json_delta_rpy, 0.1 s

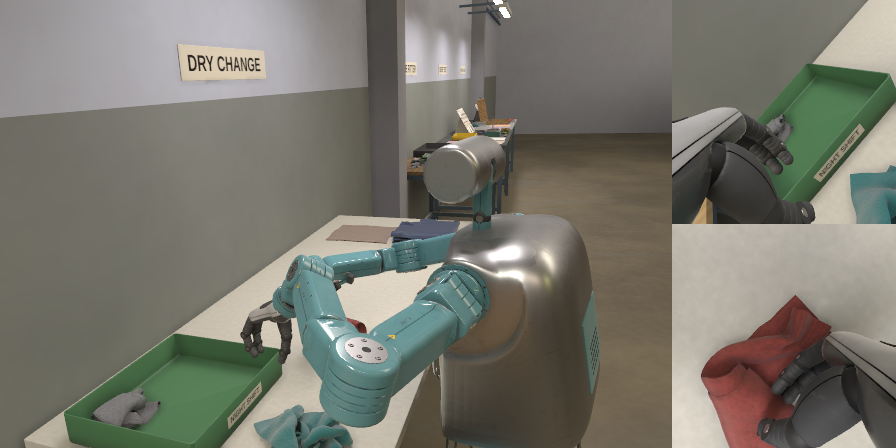R 552 -139 847, 12 -80 -59, -9 58 -81, 28, tips 15 25 124, 21 67 125, 4 68 125. L 418 337 1021, 8 -1 -100, -100 0 -8, 43, tips 15 -18 124, 21 -75 125, 4 -76 126. Base. Camera -203 1063 1539, 51 -82 -26, -86 -51 -5

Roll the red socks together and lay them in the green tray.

{"right": {"position": {"x": -0.9, "y": 6.6, "z": 2.1}, "rotation": {"roll": 0.6, "pitch": 0.0, "yaw": 0.0}}}
